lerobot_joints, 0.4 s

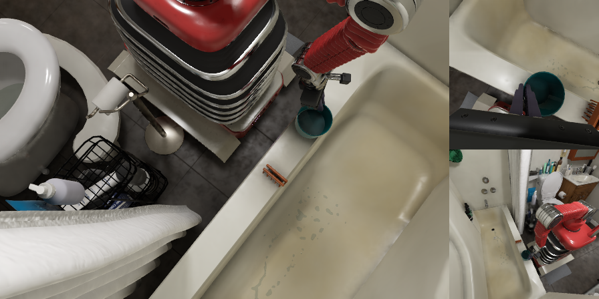R joints -6 68 124 -1 -33 -11, 449 49 473, 34 4 -94, 30 -95 6, 6. Camera 412 -389 1749, -8 11 -99, 78 63 0
{"j1.pos": -6.3, "j2.pos": 68.1, "j3.pos": 124.4, "j4.pos": -0.7, "j5.pos": -32.7, "j6.pos": -11.3, "grip.pos": 5}

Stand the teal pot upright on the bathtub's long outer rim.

{"j1.pos": -6.1, "j2.pos": 69.6, "j3.pos": 123.1, "j4.pos": -0.7, "j5.pos": -32.9, "j6.pos": -11.4, "grip.pos": 0}
